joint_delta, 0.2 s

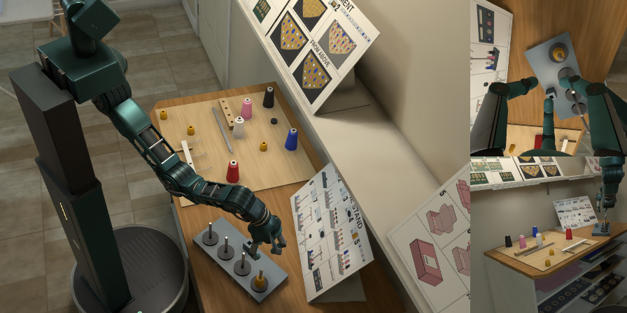R joints 83 50 71 20 -83 154, 198 -588 162, 3 -5 -100, -62 79 -5, 42, tips 0 -29 153, 25 15 152, -25 15 152. Torso joints 640. Base. Camera -432 -1073 1440, 48 48 -74, 74 -68 4

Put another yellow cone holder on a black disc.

R457453629510422502501t500500500i500500500m500500500 B500500500
